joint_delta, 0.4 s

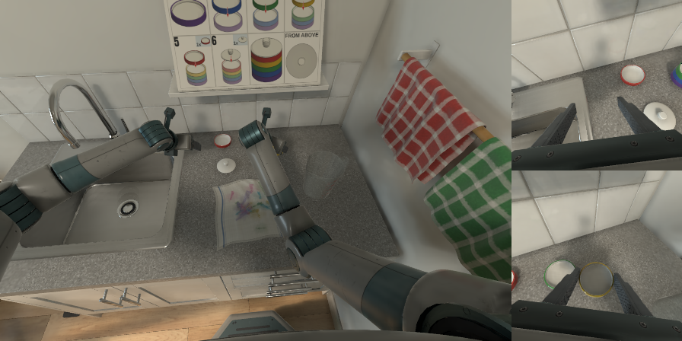R joints 29 -10 -18 83 -32 -87 49, 745 -137 985, 54 -37 -75, -56 -83 0, 75. L joints 56 37 -73 91 34 -61 52, 768 212 988, 60 -7 -80, -13 -99 -1, 94. Torso joints 916. Base. Head -5 52. Camera 131 -5 1634, 61 -6 -79, -9 -100 0

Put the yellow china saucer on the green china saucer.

R539507481443610589387495
